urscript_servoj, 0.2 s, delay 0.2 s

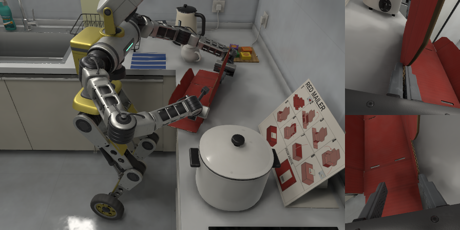R joints 77 49 -89 103 -67 49 -42, 436 -66 80, 0 71 -70, 99 -10 -10, 55. L joints 59 43 -69 41 -31 96 -103, 496 250 56, -12 -96 -25, -99 9 11, 2. Torso joints 357. Base. Camera 573 -1060 896, -18 74 -64, 97 26 2
servoj([1.3394, 0.8566, -1.5493, 1.7975, -1.1766, 0.8561, -0.7268]) # right
rq_move(126) # right
servoj([1.0227, 0.7558, -1.2012, 0.7222, -0.5395, 1.6714, -1.7978]) # left
rq_move(249) # left
set_torso([0.357])
set_base([0.000, 0.000, 0.0000])

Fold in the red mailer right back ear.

servoj([1.2558, 0.7359, -1.5412, 1.6408, -1.1076, 0.7892, -0.8539]) # right
servoj([1.0212, 0.7539, -1.2069, 0.7197, -0.5555, 1.6552, -1.8101]) # left
rq_move(255) # left
set_base([0.000, 0.000, 0.0003])
